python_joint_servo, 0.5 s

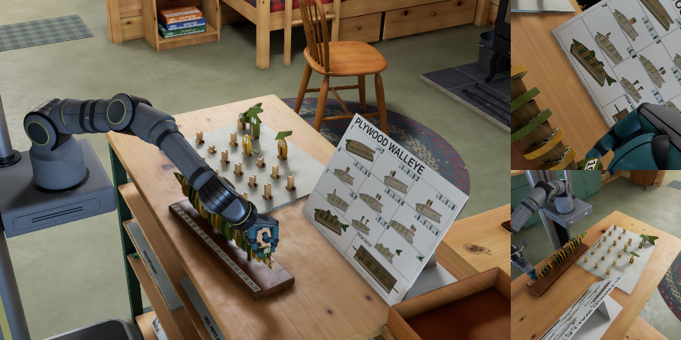R joints 48 65 -36 51 76 66 -103, 415 -490 96, 5 -15 -99, 99 14 3, 11, tips 12 22 104, 13 55 105, 6 37 53. Torso joints 581. Base. Camera -118 -1549 1059, 36 76 -53, 90 -43 0
arm.servo_j([0.838, 1.137, -0.622, 0.883, 1.322, 1.146, -1.790])
arm.gripper.move(0.011)
arm.move_thumb(0.012, 0.022, 0.104)
arm.move_index(0.013, 0.055, 0.105)
arm.move_middle(0.006, 0.037, 0.053)
torso.move(0.581)
base.move(0.000, 0.000, 0.000)

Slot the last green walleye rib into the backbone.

arm.servo_j([0.842, 1.152, -0.611, 0.888, 1.329, 1.131, -1.807])
arm.gripper.move(0.000)
arm.move_thumb(0.014, 0.041, 0.098)
arm.move_index(0.016, 0.036, 0.098)
